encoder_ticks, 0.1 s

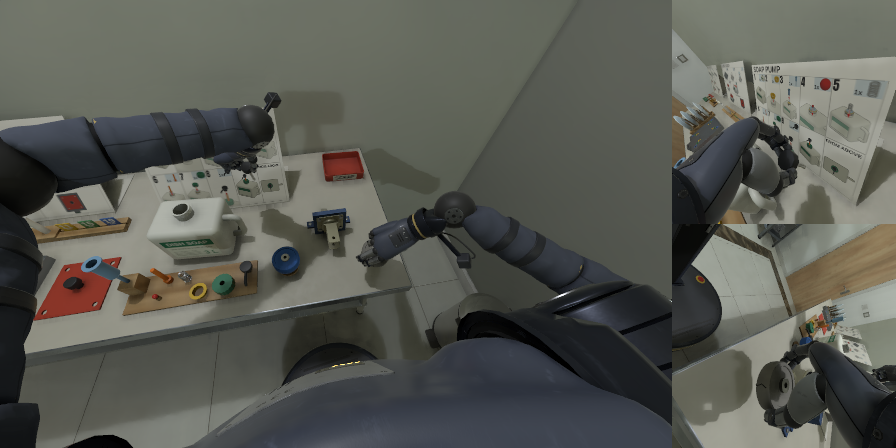R joints -5 59 -12 131 82 -63 -77, 359 -199 889, 41 11 -91, -26 97 0, 69, tips 15 4 124, 24 89 125, 6 88 125, -10 42 56, -21 40 52. L joints 97 15 -106 83 57 -91 129, 649 86 1002, 23 -5 -97, -58 -81 -10, 24, tips 15 -27 124, 24 -66 125, 6 -65 125, -10 -43 56, -22 -41 51. Torso joints 715. Base. Head -16 55. Camera 120 -20 1416, 55 -16 -82, -27 -96 0
1992,2714,1912,3539,2978,1326,1167,69,15,4,124,24,89,125,6,88,125,-10,42,56,-21,40,52,3151,2216,837,2996,2692,1014,3519,24,15,-27,124,24,-66,125,6,-65,125,-10,-43,56,-22,-41,51,715,0,0,2048,1868,2674

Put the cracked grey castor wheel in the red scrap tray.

2063,2733,1918,3543,3056,1271,1155,55,15,15,125,23,84,126,6,83,125,-10,43,56,-21,41,51,3151,2216,837,2996,2691,1014,3519,9,17,-44,119,23,-57,123,6,-58,122,-10,-43,56,-21,-41,52,715,0,0,2048,1868,2674
